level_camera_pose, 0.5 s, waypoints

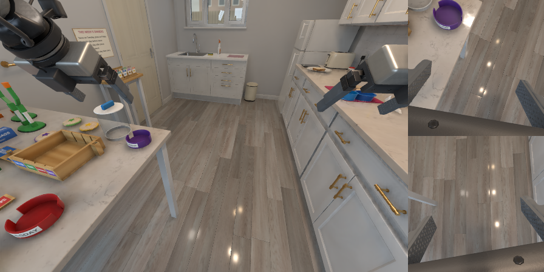R 306 130 285, 6 82 57, 100 0 -10, 110. L -232 128 336, 5 82 57, 100 0 -10, 110. Base. Head 6 35. Camera 1364, 0 58 81, 100 0 0
R576532321506582557600500490110 L442532334505582557600500490110 B500500500 E500500

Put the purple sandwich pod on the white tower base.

B601510618
